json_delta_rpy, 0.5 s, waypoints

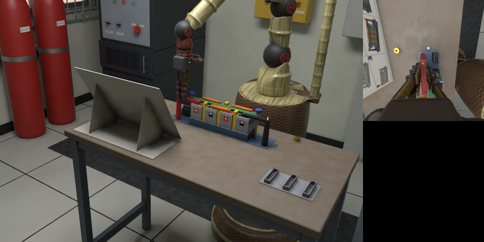R 435 -292 126, -1 1 -100, -99 11 1, 15. Base. Camera 1799 413 713, -80 -42 -42, -47 88 2

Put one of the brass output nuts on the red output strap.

{"arm": {"position": {"x": -0.9, "y": 0.7, "z": -1.6}, "rotation": {"roll": 0.3, "pitch": 0.0, "yaw": 0.0}, "grip": 0.23}, "base": {"forward": 0.0, "left": 0.1, "turn_left": 0.0}}
